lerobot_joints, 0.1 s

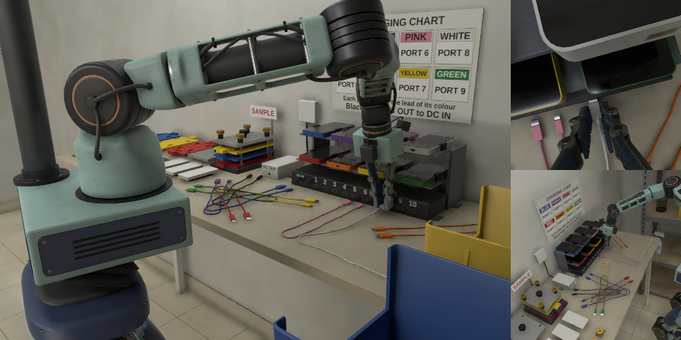R joints 40 77 71 91 -85 59 35, 639 32 36, 23 6 -97, 25 -97 0, 15. Torso joints 387. Base. Camera -117 -689 417, 47 84 -28, 87 -50 -3
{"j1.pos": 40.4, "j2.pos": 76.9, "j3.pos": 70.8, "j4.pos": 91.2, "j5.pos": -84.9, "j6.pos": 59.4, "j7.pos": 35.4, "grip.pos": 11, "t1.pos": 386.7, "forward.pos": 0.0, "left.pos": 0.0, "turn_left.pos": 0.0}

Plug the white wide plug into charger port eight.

{"j1.pos": 39.5, "j2.pos": 77.2, "j3.pos": 70.7, "j4.pos": 89.8, "j5.pos": -85.5, "j6.pos": 58.7, "j7.pos": 35.3, "grip.pos": 0, "t1.pos": 386.5, "forward.pos": 0.1, "left.pos": 0.1, "turn_left.pos": 0.0}
